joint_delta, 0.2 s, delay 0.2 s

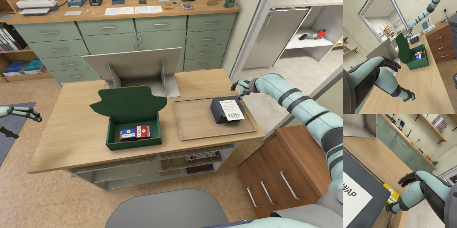R joints 34 58 -30 71 79 -49 20, 580 -421 918, 9 11 -99, 100 3 9, 60, tips 12 3 104, 17 75 105, 3 76 105. L joints 15 69 1 80 151 -102 -26, 408 425 1044, -8 -35 -93, -53 81 -26, 70, tips 13 2 104, 18 -81 105, 4 -81 105. Torso joints 329. Base. Head -8 50. Camera 92 -10 1451, 60 -9 -79, -14 -99 1

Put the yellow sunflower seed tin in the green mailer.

R503461493441499534442478t500511500i500488500m500488500 L499500500501500500500501t500500500i500501500m500501500 B500500500 E500500
